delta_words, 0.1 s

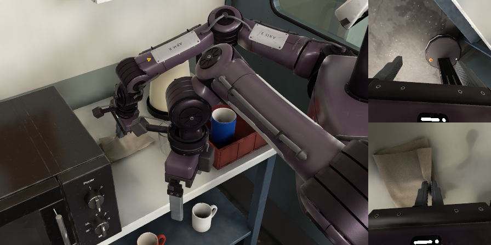R -203 829 943, -24 94 24, -51 -33 80, 7. L 10 574 487, 1 100 0, 32 0 95, 110. Camera 866, 0 64 77, 100 -1 0

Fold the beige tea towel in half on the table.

R up 10 near 2 tipnear 2 tipright 2 close 2 L right 0
